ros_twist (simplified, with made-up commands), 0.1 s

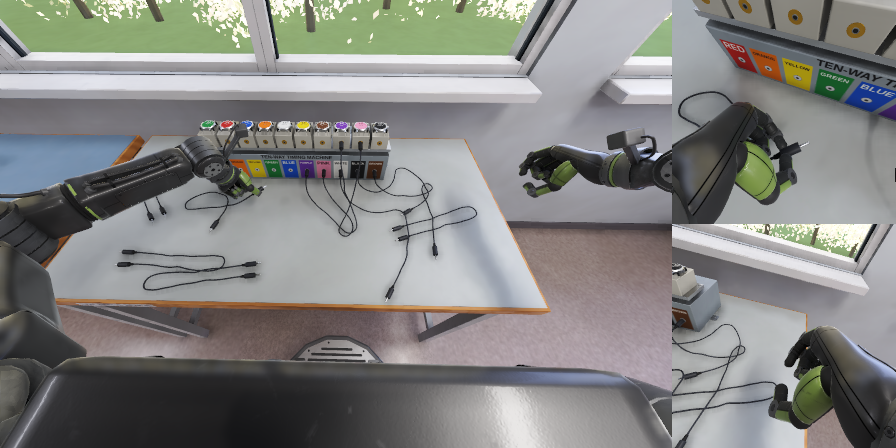R 470 -413 191, 14 40 -90, 98 -17 8, 13, tips 17 27 106, 17 67 108, 6 43 74, -10 40 66, -21 39 60. L 542 244 56, 2 -50 -87, -66 -66 36, 1, tips 18 -34 106, 19 -56 108, 6 -45 63, -10 -43 56, -22 -41 51. Base. Head 1 56. Camera 94 1 559, 56 1 -83, 2 -100 0

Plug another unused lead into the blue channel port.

right_twist: {linear: {x: 0.000, y: 0.000, z: 0.000}, angular: {x: 0.00, y: 0.00, z: 0.00}}
right_gripper: {position: 0.013}
right_thumb: {thumb_x: 0.000, thumb_y: 0.000, thumb_z: 0.000}
right_index: {index_x: 0.000, index_y: 0.000, index_z: 0.000}
right_middle: {middle_x: 0.000, middle_y: 0.000, middle_z: 0.000}
right_ring: {ring_x: 0.000, ring_y: 0.000, ring_z: 0.000}
right_little: {little_x: 0.000, little_y: 0.000, little_z: 0.000}
left_twist: {linear: {x: 0.048, y: -0.078, z: -0.003}, angular: {x: -0.08, y: 0.12, z: 0.72}}
left_gripper: {position: 0.000}
left_thumb: {thumb_x: 0.000, thumb_y: 0.000, thumb_z: 0.000}
left_index: {index_x: 0.000, index_y: 0.000, index_z: 0.000}
left_middle: {middle_x: 0.000, middle_y: 0.000, middle_z: 0.000}
left_ring: {ring_x: 0.000, ring_y: 0.000, ring_z: 0.000}
left_little: {little_x: 0.000, little_y: 0.000, little_z: 0.000}
cmd_vel: {linear: {x: 0.000, y: 0.000}, angular: {z: 0.00}}
head: {pan: 0.00, tilt: 0.00}
